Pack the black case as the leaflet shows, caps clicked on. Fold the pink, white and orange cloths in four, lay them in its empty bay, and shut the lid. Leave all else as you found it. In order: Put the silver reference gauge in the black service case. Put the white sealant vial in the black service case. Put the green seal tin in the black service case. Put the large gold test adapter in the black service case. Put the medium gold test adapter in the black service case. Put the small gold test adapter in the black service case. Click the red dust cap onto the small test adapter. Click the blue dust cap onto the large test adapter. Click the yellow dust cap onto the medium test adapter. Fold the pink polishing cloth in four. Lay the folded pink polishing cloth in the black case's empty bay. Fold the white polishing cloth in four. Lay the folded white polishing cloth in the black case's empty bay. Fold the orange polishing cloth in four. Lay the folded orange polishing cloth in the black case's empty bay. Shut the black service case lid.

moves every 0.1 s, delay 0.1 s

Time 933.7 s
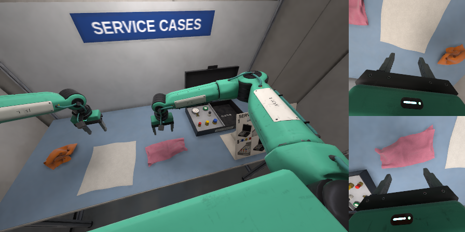C546 R483641352500600500403500475088e572561349 L397628344500600500404500472065e354538268 E486546

R505527492
R504528492
R504529492501501501500e498514499
R504528492
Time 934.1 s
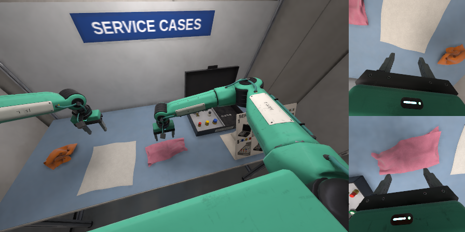C546 R484653349501600500403500475088e572568349 L397628344500600500404500472065e354538268 E486546

R505528492
R504529493
R503529494
R502526497
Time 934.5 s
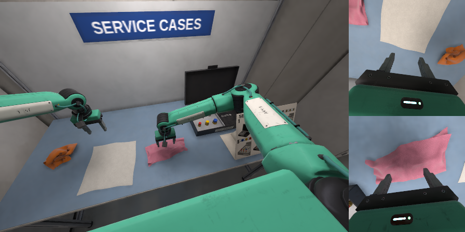C546 R485667346500600500403500476088e571576348 L397627344500600500404500472065e354537268 E486546

R501522499
R501515499
R501508499
R501504499
